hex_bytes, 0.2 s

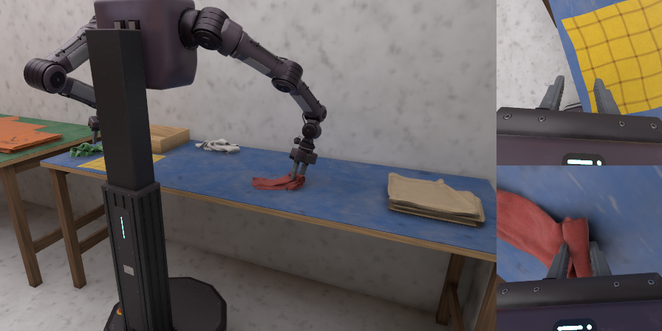R 211 549 1344, -27 95 -13, 86 30 41, 29. L -660 420 1459, -38 88 28, 71 8 69, 43. Base. Camera 576, 0 35 94, 100 0 0

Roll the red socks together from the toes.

7FC81B7FC7CF7EF802A098008008008008008009BC800800800
